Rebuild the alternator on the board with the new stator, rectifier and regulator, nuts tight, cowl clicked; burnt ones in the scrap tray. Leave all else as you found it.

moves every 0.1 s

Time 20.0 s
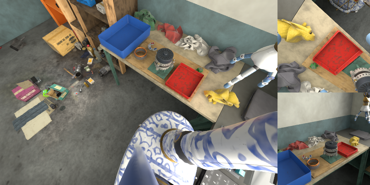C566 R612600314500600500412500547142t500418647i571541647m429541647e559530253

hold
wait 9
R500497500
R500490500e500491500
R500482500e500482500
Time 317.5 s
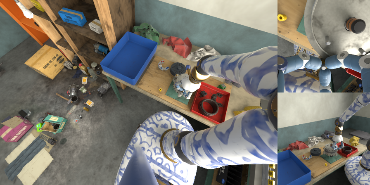C566 R570647318502600503585501447009t500487632i512505633m490508633e556530257

R500501501500540501500i491499495m507492494
R500501500500526501500t500506496i490499494m508491493
Rt500504498i492499496m506493495
R500502500t500501499i498499499m502498498
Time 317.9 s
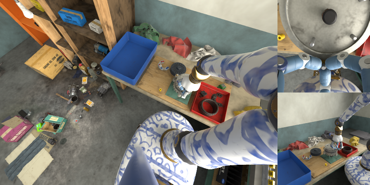C566 R570647318501600503560502420009t500487632i511505632m491508633e555530257

R500502500500501500500t500499500i501500500m499500500
Rt500498500i502500500m499501500
Rt500497500i503501501m498501500
Rt500497500i503501501m497501500
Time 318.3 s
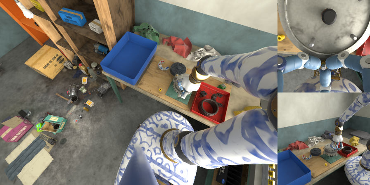C566 R570647318501600503559502419012t500485632i513506632m489509633e556530257

Rt500495500i505503501m493503500
Rm493502500
Rt500498501i502503500m495501500
Rm499499500
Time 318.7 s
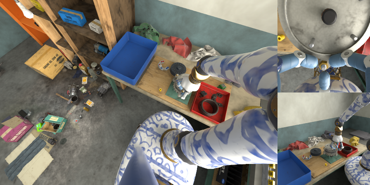C566 R570647318501600503559502419023t500481632i517509633m483511633e556530257

hold
hold
R500497501500477499500
R500496501499453499500t500503500i498499500m502498500
R500499500499443498500t500505500i496498500m504497500
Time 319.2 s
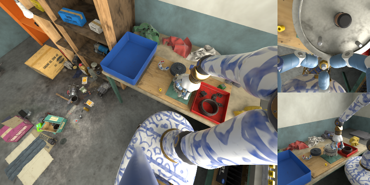C566 R570647318501600503582501442021t500482633i516509633m483510633e555530257

R501502500499447498500t500505500i496498500m505497500
R500502500500466499500t500505500i496497500m505497500
R500501500500487500500t500504500i496497501m505497500
Rt500499499i497496500m505497499
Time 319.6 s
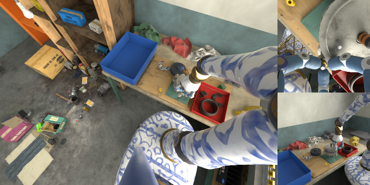C566 R570647318502600504599499490010t500487633i511508633m489506633e555530257

Ri496496500m501500499
R500501500t500501499i499499499m502499499
R499501500500502500500t500505498i495497496m506497496
R499501500500513501500
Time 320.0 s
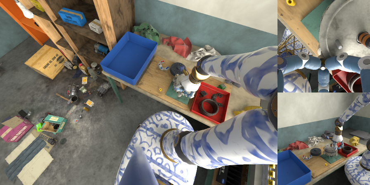C566 R570647318502600504599499489008t500487632i510506633m490506633e556530257

R500501500500526501500
R500501500500535501500
R500501501500539501500t500504498i493498496m506494496
R500501501501541501500t500505498m506492495
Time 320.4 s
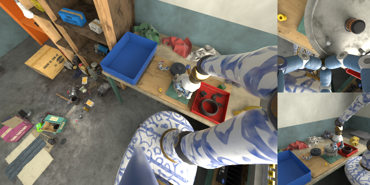C566 R570647318501600503585500448009t500487632i511504633m491509633e556530258

R500501500501540501500t500505497i491498495m506490494
R500502500500527501500t500506497i490498495m507489493
Rt500505497i493499496m505491494
Rt500502499i498500499m501496498
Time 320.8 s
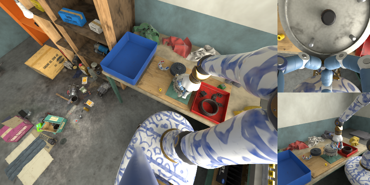C566 R570647318501600503560502420009t500487633i510504632m492511633e555530258

Rt500499500i501501500m499500500
Rt500498500i502501501m498500500
Rt500497500i503501501m497501500
Rt500497500i503502501m497501500
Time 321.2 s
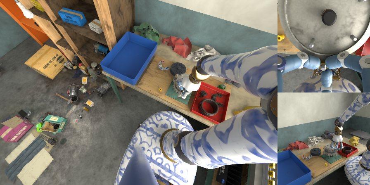C566 R570647318501600503560502420013t500485632i512505632m490511633e556530258

Rt500495500i506504500m493503500
Rm492501500
Rt500498500i503503500m493499500
Rm498498500
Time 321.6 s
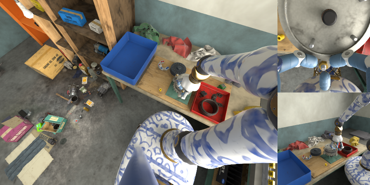C566 R570647318501600503559501420024t500481632i517509632m482512633e556530258

Rm500498500
hold
Rm501499500
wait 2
R500490501500499500500
R499481505500496500500
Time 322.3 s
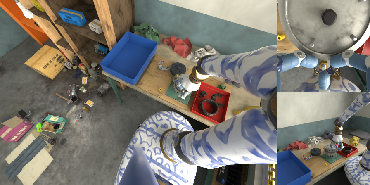C566 R570646318501600503560501420023t500481632i517509632m483510633e555530257

R497478516499488499500
R496481529498479499500
R495490539497473500500
R494498543497471500500
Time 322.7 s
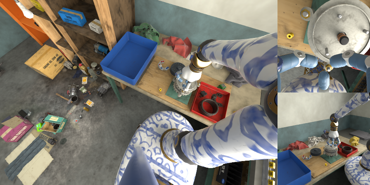C566 R568638329502600501579499439023t500481632i517509632m483510633e557531262

R494503541498473500500
R495505535498477500500
R497508526499484500500
R497510518500491500500
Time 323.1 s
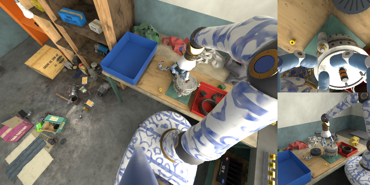C566 R566641343502600497595497468023t500481632i517509632m483510633e561535276

R498506509501496500500
hold
hold
R501500500500500500500
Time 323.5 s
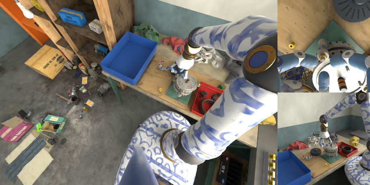C566 R566642346502600498596497472023t500481632i517509632m483510633e561536279

hold
R500501500
R499504500
R499509500500499500500
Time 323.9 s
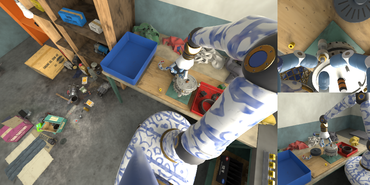C566 R566643346502600498596497472023t500481632i517509632m483510633e561536279

R499510500
R500508500500499500500t500502500i497499500m502498500
R500506500500499500500t500505500i496498500m504497500
R500505500i496498500m504497500
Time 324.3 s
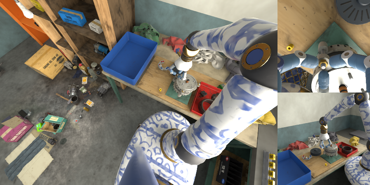C566 R565647346502600498596497473019t500483632i515508633m485509633e562537281

Rt500504500i496498500m505497500
Rt500504500i496498500m505497500
Rt500504500i496498500m502499500
Rt500499500i496498500m500500499
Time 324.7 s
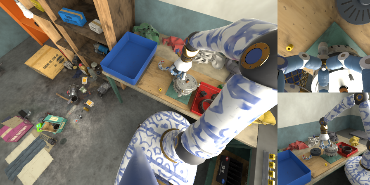C566 R565647346502600498596497474010t500487633i511506633m488507633e562538281

Rt500505497i493496495m509495494
R501501500500502500500t500515488i481489481m522488480
R500500500500513500500t500520483i476486472m527485472
R500500500500526499500i476486474m526485473
R500500500501534499500t500520483i475486473m526484472
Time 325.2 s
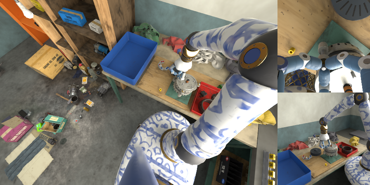C566 R565647346502600497590497457008t500488632i511505633m490507633e561538282

R500501501501538499500i473486471
R501501501501541499500t500521481i471487469m525481470
R501501501501540499500m525480469
R501501501501527499500t500522480i469489468m525478468
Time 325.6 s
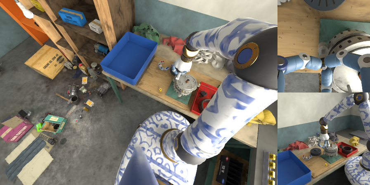C566 R565647346502600498554497416010t500488633i513502633m492511633e559537282

Rt500517485i474491476m522483477
Rt500506496i490497494m508492494
Rt500499500i500501500m499499500
Rt500498500i501502500m498500500
Rt500497500i502502500
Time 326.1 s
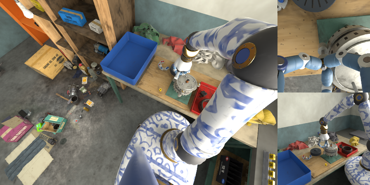C566 R565647346502600498545497411011t500487632i513502633m491511633e558537282

Rt500497500i503502500m498501500
Rt500494500i505504500m494502500
Ri503505500m492501500
Ri502505500m494499500
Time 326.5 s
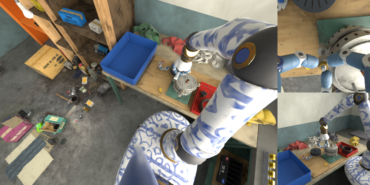C566 R565647346502600498545497411021t500481632i517506633m486512633e558537282

Ri500503500m497498500
hold
Rm500499500
Ri500501500
hold
Rm500499500
R500498500
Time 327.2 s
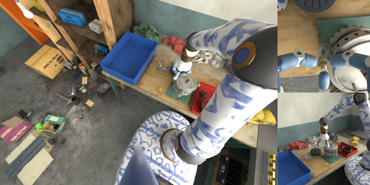C566 R565647346502600498545497411024t500480632i517510633m483510633e558537282

R502489499
R506480496500498501500
R520477488501493503500
R534479481502487506500
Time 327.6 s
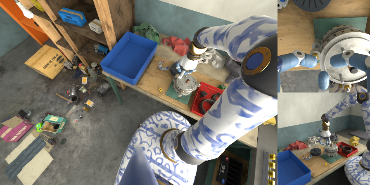C566 R571639343500600499551500414023t500480632i517510633m483510633e559535277

R545486475503483507500
R548494473503482507500
R545502474503484507500
R538507478503487506500
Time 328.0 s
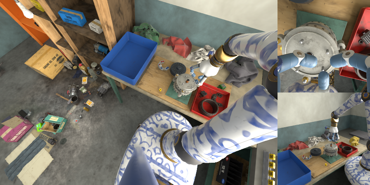C566 R590638333489599503570510429023t500480632i517510633m483510633e564533269

R527512484502491503500
R516514490501495501500
R507510496
R503504499500499500500
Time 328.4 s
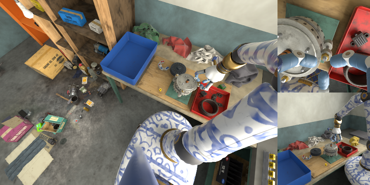C566 R596642329486599503574513434023t500480632i517510633m483510633e568534270

hold
hold
R499504502501491499500
R499509503502482498500
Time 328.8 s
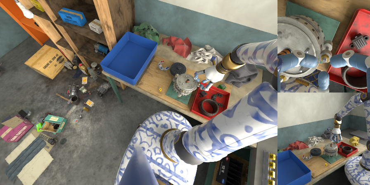C566 R596644330487599503580512441023t500480632i517510633m483510633e569535271

R500509502502479498500
R500507501502479498500t500503500i497499500m503499500
R500506500502478498500t500505500i495498500m505497500
R500505500502480498500
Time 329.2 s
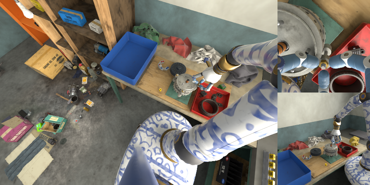C566 R596647330489599502595511469016t500484632i514509633m486508633e570535272

R500503500502488499500t500504500i496497500m505497500
R500501499501495499500t500504500i496497500m505497500
Rt500504500i496497500m500500499
Rt500499500i499500499m501500499
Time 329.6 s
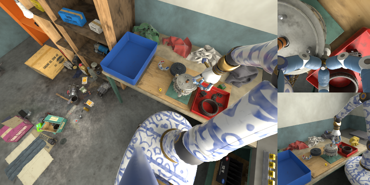C566 R596647330490599503597510477009t500487633i511506633m489507633e570535272

Rt500508493i487493489m513492489
R500501500500503500500t500507494i489494491m513493491
R500500500498514501500t500507496i490494493m511493492
R500500501497526501500m512493492
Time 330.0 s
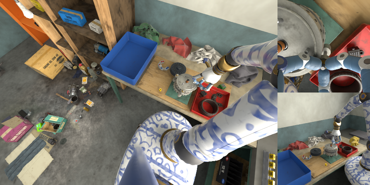C566 R596647330490599502593511464008t500488632i510505632m490506632e570535273

R500500501497534501500t500508495i489494491m512492491
R500501501496538501500i488494491m513492490e499500500
R500502501495541501500t500509494i485494489m513490489
R500502501495540500500t500510493i484495488m513488488
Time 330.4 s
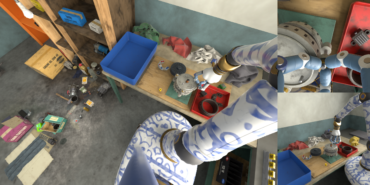C566 R596647330489599503560509421009t500487632i512504633m491508633e569535273

R500502501497526500500i483495487m513487487
Rt500508495i487495491m511490491
Rt500503498i495499497m504496497
Rt500499500i500501500m500499500
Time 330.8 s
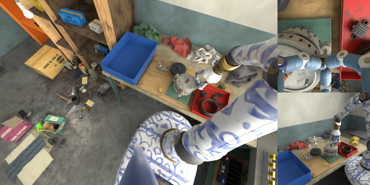C566 R596647330490599503547507412010t500487632i512504633m491509633e569535273

Rt500498500i501501500m499500500
Rt500497500i502502500m498501500
Rt500497500i503502500m497501500
Rt500495500i506504500m493502499
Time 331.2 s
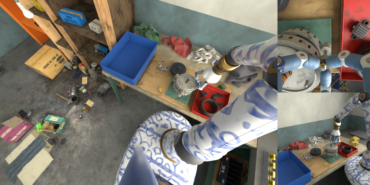C566 R596647330490599502547507412015t500484632i514505632m488510633e569535273

Ri505505500m493501499
Ri504505501m495500500
Ri500502500m498499500
Rm500499500
Rt500500501
Ri499500500
hold
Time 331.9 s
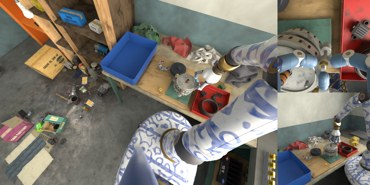C566 R596647330490599502547507412023t500480633i517510632m483510632e569535273

hold
R499489501500499500500t500496500i503502500m497502500
R496478504501497500500
R487475514502490499500
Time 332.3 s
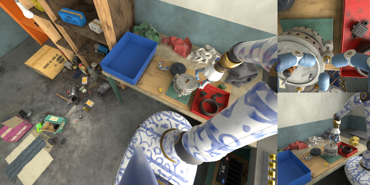C566 R595641331490599503550508414029t500477633i519511632m481511632e567534272

R478478526502481499500
R470488535503472499500
R465497539504466498500
R464503540505463498500
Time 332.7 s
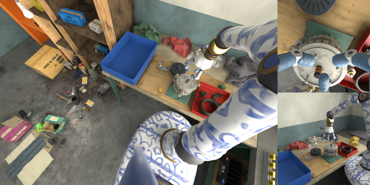C566 R581637346491600503582509443031t500476633i520512633m480512633e565535275

R465506540505462498500
R466508539505462497500
R465508539505461497500
R464507540505461497500
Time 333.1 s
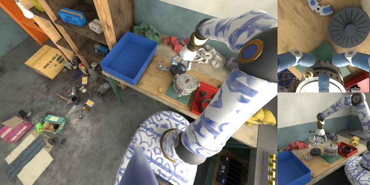C566 R567640363493600505600507497031t500476633i520512633m480512633e565540286

R465508539505462497500
R466513538505462497500
R468520536505461497500
R473529531504463497500e503526531
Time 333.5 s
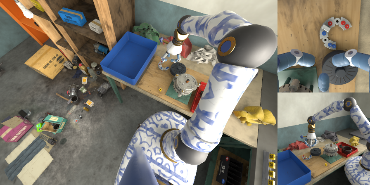C566 R552647378495600507585501552031t500476633i520512633m480512633e564549299

R478537525504466497500
R486540516503472497500
R492539509503479498500
R497533504502487499500
